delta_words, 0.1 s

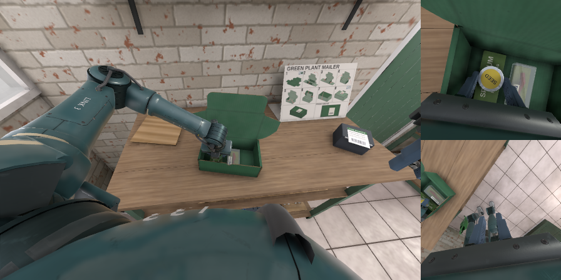R 349 209 132, 0 100 0, 85 0 -53, 24. L 29 494 383, 6 92 38, 99 0 -15, 54. Base. Head 23 47. Camera 536, 0 73 69, 100 0 0

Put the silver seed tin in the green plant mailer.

R right 0 open 1 L open 12
